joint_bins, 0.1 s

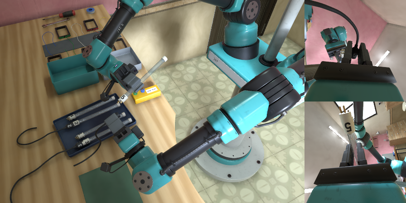R joints -4 59 69 83 91 -15, 690 17 253, -14 96 26, -36 19 -91, 13. L joints 6 65 53 93 85 -14, 811 97 232, 21 -92 34, 23 39 89, 19. Camera 907 518 811, -31 -57 -76, -87 49 0

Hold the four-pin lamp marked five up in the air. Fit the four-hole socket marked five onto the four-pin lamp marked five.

127 126 136 143 128 119 0 127 129 131 140 131 122 0
